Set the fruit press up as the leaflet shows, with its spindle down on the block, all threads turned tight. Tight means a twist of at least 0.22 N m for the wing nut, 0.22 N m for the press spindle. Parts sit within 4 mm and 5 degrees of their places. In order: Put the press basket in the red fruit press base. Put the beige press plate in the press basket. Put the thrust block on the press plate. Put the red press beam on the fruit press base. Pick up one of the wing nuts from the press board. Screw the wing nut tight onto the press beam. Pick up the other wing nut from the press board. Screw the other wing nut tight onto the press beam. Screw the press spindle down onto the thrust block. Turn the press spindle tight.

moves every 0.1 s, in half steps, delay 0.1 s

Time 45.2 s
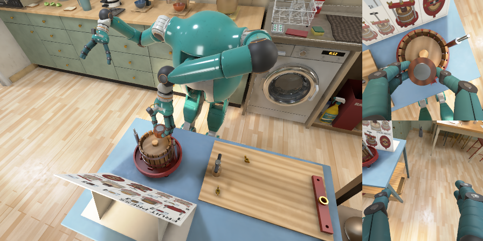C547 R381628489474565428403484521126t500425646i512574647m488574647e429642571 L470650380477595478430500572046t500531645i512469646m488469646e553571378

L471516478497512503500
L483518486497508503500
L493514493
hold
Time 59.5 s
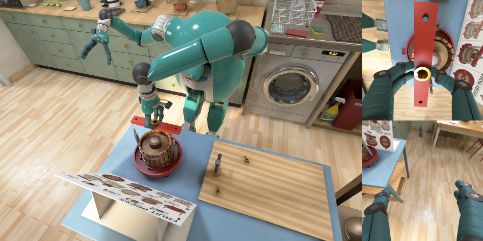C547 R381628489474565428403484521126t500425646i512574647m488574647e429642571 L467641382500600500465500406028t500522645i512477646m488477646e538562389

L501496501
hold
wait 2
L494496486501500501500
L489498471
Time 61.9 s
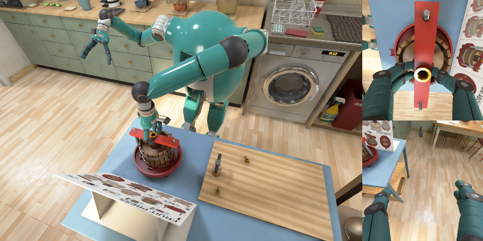C547 R381628489474565428403484521126t500425646i512574647m488574647e429642571 L464654375499600501465501406033t500526645i512476646m488476646e535572386

L500496500
L500480500
L499464499
L501460493500502500500t500496499i500503499m500503499
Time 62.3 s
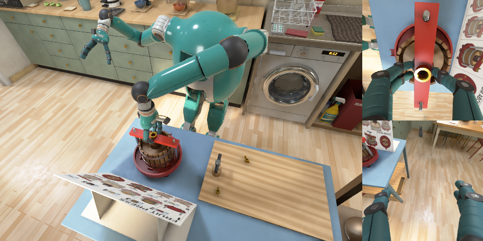C547 R381628489474565428403484521126t500425646i512574647m488574647e429642571 L464652375499600501465501406036t500526645i512474646m488474646e535571386

L505468486500506500500t500491497i500507498m500507498
L512476470500512500500t500500501i500502500m500502500
L517482456500520500500t500498500i500502500m500502500
L522490441500526500500t500504502i500498502m500498502
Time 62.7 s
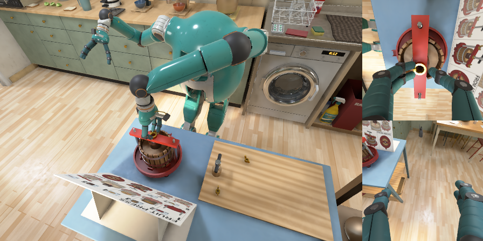C547 R381628489474565428403484521126t500425646i512574647m488574647e429642571 L465645371499600501461501408026t500521644i512478645m488478645e537569386

L527496430499532501500i500499501m500499501
L530500424499534501500
L530502424500536500500
L533504424500536500500
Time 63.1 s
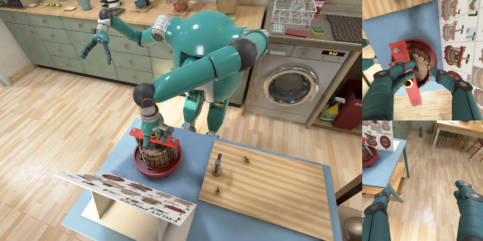C547 R381628489474565428403484521126t500425646i512574647m488574647e429642571 L472644355499600501438500421031t500524646i512476647m488476647e541575382

L536506429500536500500
L542508438497536500500
L546510445497536500500
L551512454500536500500
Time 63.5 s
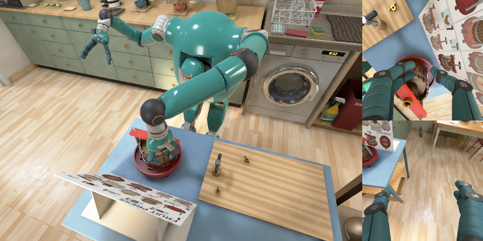C547 R381628489474565428403484521126t500425646i512574647m488574647e429642571 L479645342499600501421500438032t500525646i512476647m488476647e543579379

L557516463500536500500
L563518471499536501500e550496484
L569520476499536501500
L574522485500536500500
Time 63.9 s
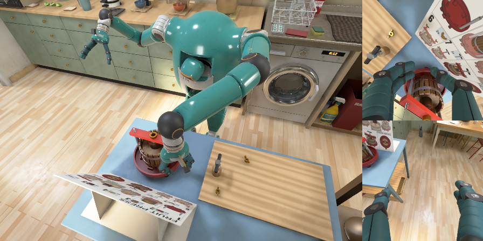C547 R381628489474565428403484521126t500425646i512574647m488574647e429642571 L491648333499600501408500462032t500525646i512476647m488476647e552580376

L579528492500534500500
L582528497500534500500
L584534501500536500500
L579546503500534500500
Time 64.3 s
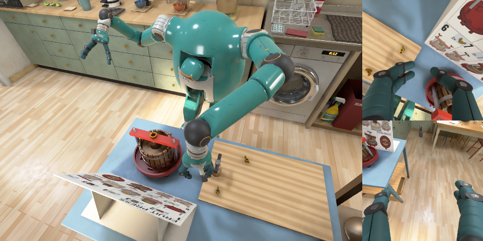C547 R381628489474565428403484521126t500425646i512574647m488574647e429642571 L511655331499600501400499491032t500525646i512476647m488476647e572580373

L577558503500532500500
L562564501500526500500
L545566501500518500500
L528562502500512500500
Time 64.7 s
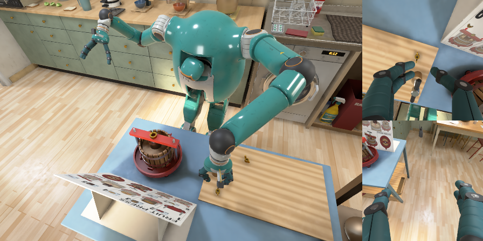C547 R381628489474565428403484521126t500425646i512574647m488574647e429642571 L525666331499600500401499511032t500525646i512476647m488476647e582584373

L516554501500508500500
L507544501e493514496
L503534500e491510497
L500516500
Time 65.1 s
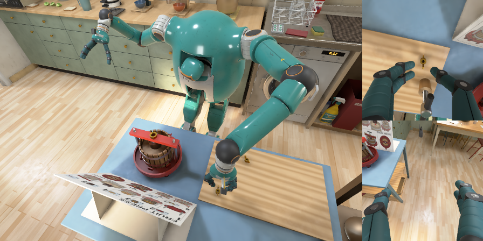C547 R381628489474565428403484521126t500425646i512574647m488574647e429642571 L529678331500600500402500518032t500525646i512476647m488476647e583589372

L500504500
hold
hold
hold
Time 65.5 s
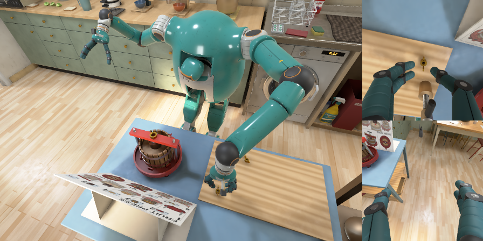C547 R381628489474565428403484521126t500425646i512574647m488574647e429642571 L529680331500600500402499518032t500525646i512476647m488476647e583590372

L497516503499498499500t500498500i500501500m500501500
L494532503499496499500t500495498i500504499m500504499
L496538504t500496500i500503500m500503500
L499536501t500497499m500502499
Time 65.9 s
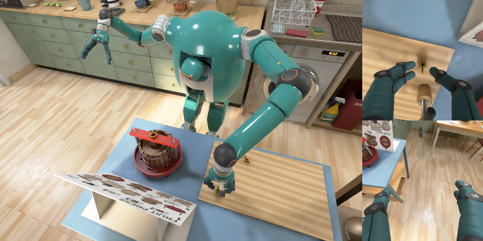C547 R381628489474565428403484521126t500425646i512574647m488574647e429642571 L528686332500600500401500516025t500521645i512479646m488479646e581593371

L500532500t500493498i500505499m500505499
L500522500t500499500i500501500m500501500
L500510500t500496499i500504499m500504499
Lt500501501i500501500m500500501
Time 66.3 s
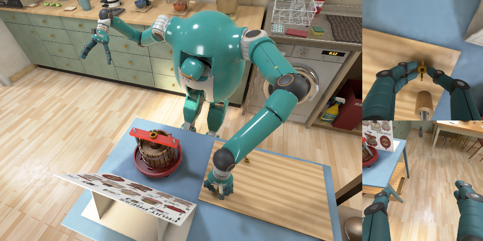C547 R381628489474565428403484521126t500425646i512574647m488574647e429642571 L528691332500600500401500516019t500517644i512482646m488482646e580596371

Lt500503501i500499501
hold
Lt500498501i500502501m500503501
Li500504501m500504501
Li500505500m500505500
Lt500495500i500506499m500506499
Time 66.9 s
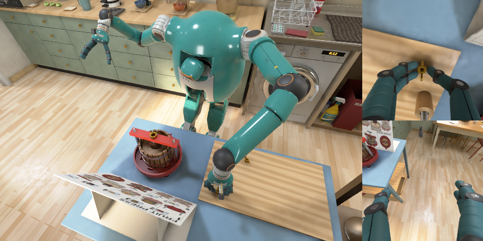C547 R381628489474565428403484521126t500425646i512574647m488574647e429642571 L528690332500600499401500516017t500516645i512483647m488483647e580596371

Lt500495500i500506499m500507499
Lt500495500i500506499
Lt500501500i500501500m500506500
Lt500497499i500504499m500502499
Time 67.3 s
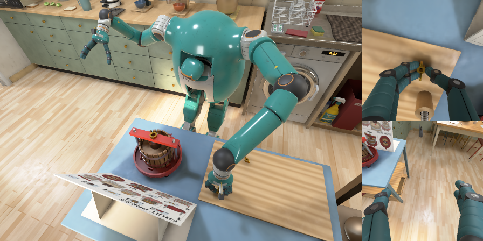C547 R381628489474565428403484521126t500425646i512574647m488574647e429642571 L528690332500600499401500516010t500513646i512485647m488488647e580596371

Lt500492496i500508497m500506497
Lt500487494i500511496m500508496
Lt500486494m500509496
Lt500488495i500511496
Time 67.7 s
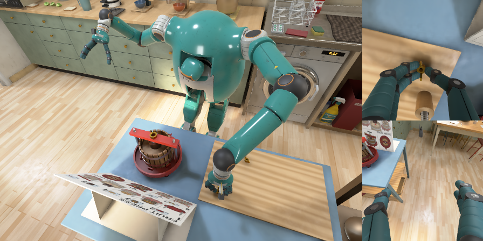C547 R381628489474565428403484521126t500425646i512574647m488574647e429642571 L528690331500600499401500516008t500512645i512486647m488489646e580596371

Li500512496
hold
hold
L499484501
L497460500
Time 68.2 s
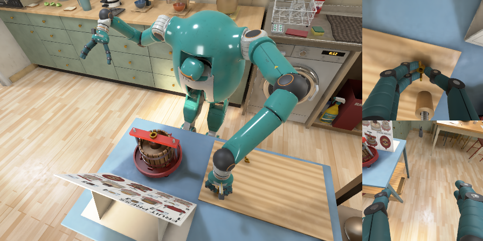C547 R381628489474565428403484521126t500425646i512574647m488574647e429642571 L528690331500600499401501516007t500511645i512486647m488490646e580596371

L496436499
L494422503501498499500
L488410508501494499500
L478404512500492500500
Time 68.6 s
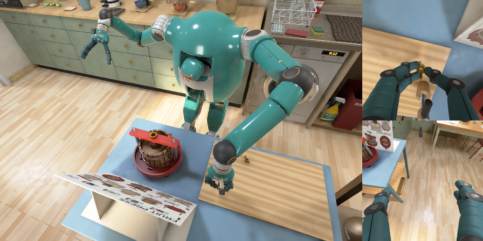C547 R381628489474565428403484521126t500425646i512574647m488574647e429642571 L527676332501600500401501515007t500511645i512486647m488490646e583586372

L467404518500490500500e493448510
L458410524501486499500e482450511
L445422533501482499500e471458508
L435434540500478500500e463466507
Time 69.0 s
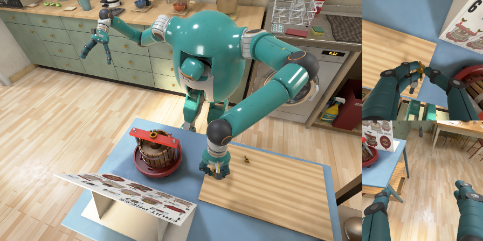C547 R381628489474565428403484521126t500425646i512574647m488574647e429642571 L521657336500600500400500507007t500511645i512486647m488490646e581578374

L427448546500476500500e452470507
L420456548500474500500e442474509
L415470552501472499500e434482509
L413472553500470500500e433482514
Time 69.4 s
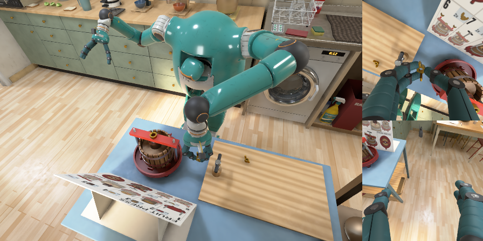C547 R381628489474565428403484521126t500425646i512574647m488574647e429642571 L505645346500600500401500489007t500511645i512486647m488490646e571571375

L413478553501470501500e431486515
L413478553501472501500
L414484554500472500500
L411482554499472501500
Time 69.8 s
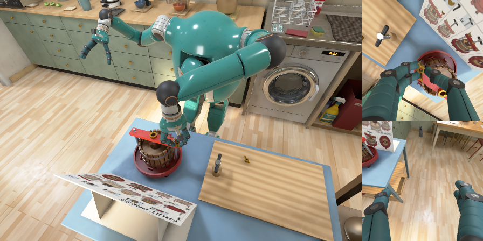C547 R381628489474565428403484521126t500425646i512574647m488574647e429642571 L486640358500600501405501468007t500511645i512486647m488490646e556568379

L413488555500470500500
L413492555500470500500
L413494553499472501500i500512495
L415496552500472500500
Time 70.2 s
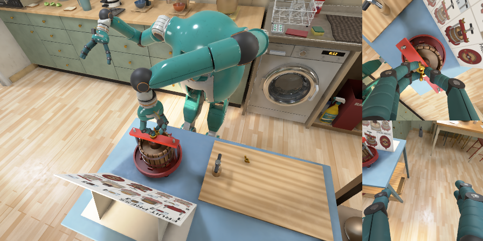C547 R381628489474565428403484521126t500425646i512574647m488574647e429642571 L467637370500600501415501448007t500511645i512486647m488490646e539568385

L422500548500474500500
L431504542499478501500
L443508534499482501500
L454510528500484500500
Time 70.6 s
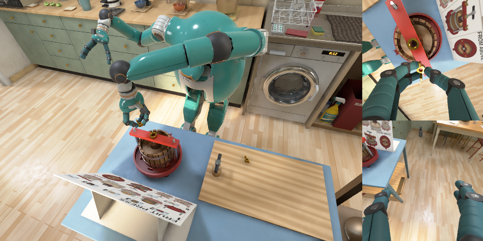C547 R381628489474565428403484521126t500425646i512574647m488574647e429642571 L450637380500600501427500432007t500511645i512486647m488490646e523572395

L468516519500488500500
L479518513
L492512506499498501500
hold
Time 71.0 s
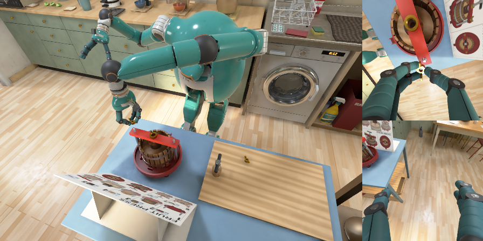C547 R381628489474565428403484521126t500425646i512574647m488574647e429642571 L442640385500600501433501426007t500511645i512486647m488490646e515577401

hold
L499500499
hold
L500502500t500490496m500507498
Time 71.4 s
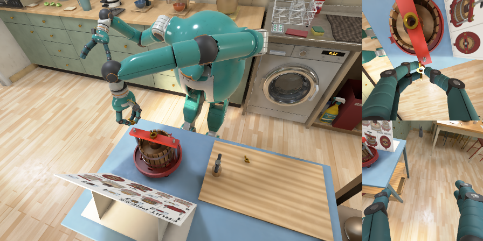C547 R381628489474565428403484521126t500425646i512574647m488574647e429642571 L442640385500600500433500426007t500511645i512486647m488490646e515576401

hold
hold
L501508490501500496500
L504516481503500494500
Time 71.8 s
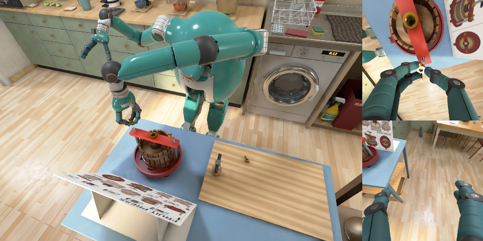C547 R381628489474565428403484521126t500425646i512574647m488574647e429642571 L442641385500600500433500426007t500512645i512486647m488490646e515577401

L505524486501500496500
L503524491
L501524499
L500520500
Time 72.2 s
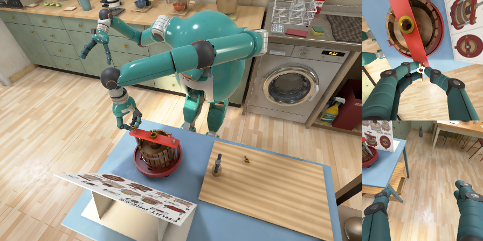C547 R381628489474565428403484521126t500425646i512574647m488574647e429642571 L443645382503600501433503426007t500512645i512486647m488490646e513581401

L500512500
hold
hold
L500500500500526500500
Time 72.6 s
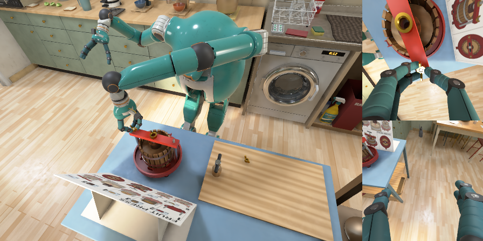C547 R381628489474565428403484521126t500425646i512574647m488574647e429642571 L443648382503600501433502426007t500512645i512487646m488490646e513582401

L499500501503558500500t500493497i500509496m500503498
L499500501504584501500
L497500503504600501500t500492497m500504498
L499500504503606503500t500490496i500510496m500505498
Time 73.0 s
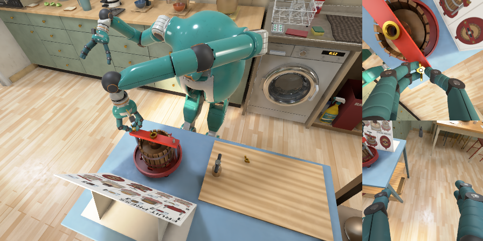C547 R381628489474565428403484521126t500425646i512574647m488574647e429642571 L443648382503600501410503456007t500512645i512487646m488490646e513584401

L499500504503606503500t500489496i500511496m500506498e501498499
L500500503503590500500t500489495i500512495m500507497
L500500503503566500500t500492497i500509497m500505498
L500502503501536501500t500498499i500503499m500502499
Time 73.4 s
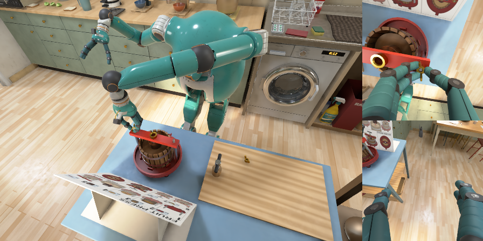C547 R381628489474565428403484521126t500425646i512574647m488574647e429642571 L442648383503600501404503529007t500511645i512487646m488490646e513584401

L500500500t500501500i500499500m500499500
L499498501500502500500t500503500i500498500m500498500
Lm500498500
hold
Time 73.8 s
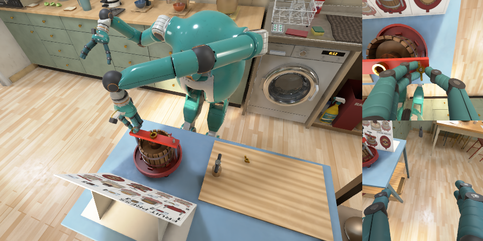C547 R381628489474565428403484521126t500425646i512574647m488574647e429642571 L443648383503600501410502544010t500513645i512484647m488488646e513584400

Lt500501500
hold
Li500501499m500500499
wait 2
L521496506499498504500t500505500i500497499m500495500
L543492513497496506500i500496499m500494500
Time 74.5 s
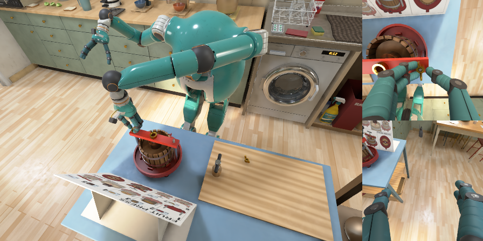C547 R381628489474565428403484521126t500425646i512574647m488574647e429642571 L442648383503600501410502544014t500515645i512483646m488486646e513584400

L555492502499494504500t500509500i500492500m500491501
L552498488501494501500t500507500i500495501
L536500468501494499500
L513500454501494499500t500500499
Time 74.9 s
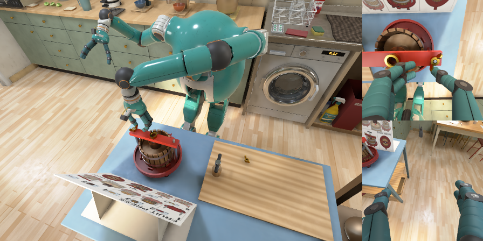C547 R381628489474565428403484521126t500425646i512574647m488574647e429642571 L453647383499600500409499541034t500528646i512476646m488477647e527576390

L487502455500494500500
L465502462499494501500t500498499
L454502487499494499500t500499500
L452502516500494500500t500501501
